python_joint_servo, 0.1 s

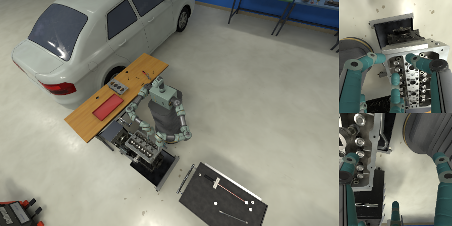R joints 95 -3 -89 82 135 -105 -47, 434 127 990, -12 8 -99, -96 25 14, 142, tips 0 -81 147, 71 41 147, -71 41 147. L joints 77 50 -60 107 128 -134 -59, 515 292 1012, 18 0 -98, 92 35 17, 44, tips 0 30 147, 26 -15 146, -26 -15 147. Torso joints 363. Base. Camera 748 730 2515, -36 -34 -87, -57 82 -9
right.servo_j([1.655, -0.048, -1.559, 1.429, 2.357, -1.838, -0.825])
right.gripper.move(0.142)
right.move_thumb(0.000, -0.081, 0.147)
right.move_index(0.071, 0.041, 0.147)
right.move_middle(-0.071, 0.041, 0.147)
left.servo_j([1.349, 0.871, -1.044, 1.859, 2.240, -2.335, -1.030])
left.gripper.move(0.044)
left.move_thumb(0.000, 0.030, 0.147)
left.move_index(0.026, -0.015, 0.146)
left.move_middle(-0.026, -0.015, 0.147)
torso.move(0.363)
base.move(0.000, 0.000, 0.000)

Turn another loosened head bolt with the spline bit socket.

right.servo_j([1.655, 0.028, -1.557, 1.504, 2.361, -1.839, -0.825])
right.move_thumb(0.000, -0.082, 0.147)
right.move_index(0.070, 0.040, 0.147)
left.servo_j([1.348, 0.869, -1.044, 1.856, 2.239, -2.336, -1.032])
left.gripper.move(0.045)
left.move_index(0.027, -0.015, 0.146)
left.move_middle(-0.026, -0.016, 0.146)
